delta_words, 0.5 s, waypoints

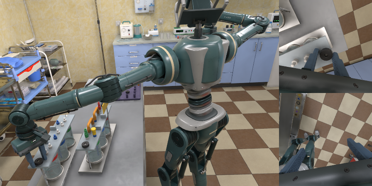R 451 392 1426, 0 100 0, 83 0 55, 110. L -418 570 580, 0 100 0, -60 0 -80, 37. Base. Camera 731, -3 46 89, 100 5 0

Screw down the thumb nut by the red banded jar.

R right 0 L right 0 cw 46 close 14
